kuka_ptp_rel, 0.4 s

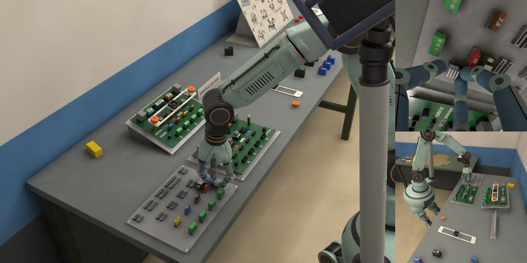R joints -45 12 110 -15 46 42, 323 313 28, 10 2 -100, 97 22 10, 15, tips 0 -31 146, 7 3 146, -7 3 146. Torso joints 154. Base. Camera -335 869 820, 64 -50 -59, -64 -76 -6

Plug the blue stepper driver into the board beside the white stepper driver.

GRIP(0.0)
SET_thumb({thumb_x 0.0, thumb_y 4.8, thumb_z 0.0})
SET_index({index_x -1.0, index_y 0.0, index_z 0.2})
